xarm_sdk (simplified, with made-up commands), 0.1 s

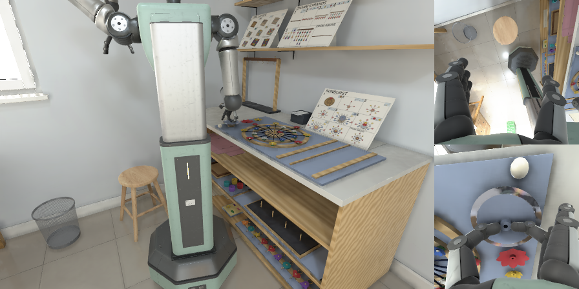R 376 -348 843, -1 0 -100, 95 31 0, 15, tips 0 -18 129, 23 91 138, 0 14 130, -23 86 142. L 411 330 1315, 0 0 -100, 0 -100 0, 126, tips 0 76 145, 23 -74 147, 0 -74 147, -23 -74 147. Base. Camera -1118 34 1308, 91 -17 -38, -19 -98 -2
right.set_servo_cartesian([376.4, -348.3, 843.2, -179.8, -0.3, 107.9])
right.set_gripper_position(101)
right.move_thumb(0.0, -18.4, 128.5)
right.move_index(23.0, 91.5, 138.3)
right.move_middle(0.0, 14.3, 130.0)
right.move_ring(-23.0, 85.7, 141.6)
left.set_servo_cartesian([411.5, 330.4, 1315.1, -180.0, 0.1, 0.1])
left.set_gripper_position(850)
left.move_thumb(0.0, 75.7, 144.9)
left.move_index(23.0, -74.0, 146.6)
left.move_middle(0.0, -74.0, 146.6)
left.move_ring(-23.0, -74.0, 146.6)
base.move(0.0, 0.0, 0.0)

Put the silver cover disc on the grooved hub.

right.set_servo_cartesian([364.4, -360.1, 870.8, -179.8, -0.4, 107.9])
right.set_gripper_position(2)
right.move_thumb(0.0, -16.0, 128.0)
right.move_index(23.0, 94.5, 136.3)
right.move_middle(0.0, 12.3, 129.0)
right.move_ring(-23.0, 87.7, 139.6)
left.set_servo_cartesian([411.2, 330.4, 1315.1, -180.0, 0.1, 0.0])
base.move(0.0, 0.1, 0.0)
